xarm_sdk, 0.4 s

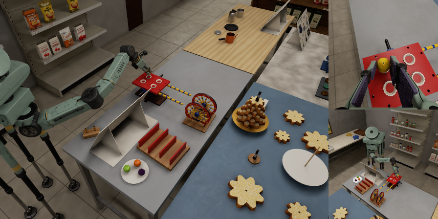R 746 577 189, 37 42 -83, 74 -67 0, 32. Base. Camera 1090 -729 1140, -12 70 -70, 99 17 0
arm.set_servo_cartesian([745.8, 576.6, 188.6, -179.8, -33.8, 47.9])
arm.set_gripper_position(227)
base.move(0.0, 0.0, 0.0)

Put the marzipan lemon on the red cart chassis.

arm.set_servo_cartesian([745.9, 575.7, 166.5, -179.8, -33.7, 47.8])
arm.set_gripper_position(217)
